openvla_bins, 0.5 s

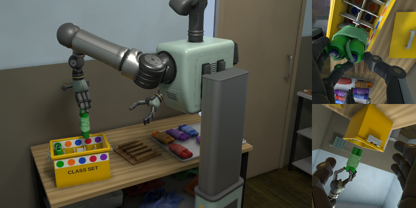R -99 60 1911, -71 61 -35, 70 59 -40, 102, tips 0 -61 145, 23 59 147, 0 59 147, -23 59 147. L -380 15 1692, 4 95 31, -59 -23 78, 57, tips 0 6 143, 23 -65 147, 0 -69 146, -23 -27 147. Base. Camera 963, -1 -94 -35

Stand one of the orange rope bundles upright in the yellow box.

156 137 165 193 103 105 207 128 128 128 128 128 128 128 128 128 128 128 128 68 150 87 128 144 135 85 128 128 128 128 128 128 128 128 128 128 128 128 128 128 128
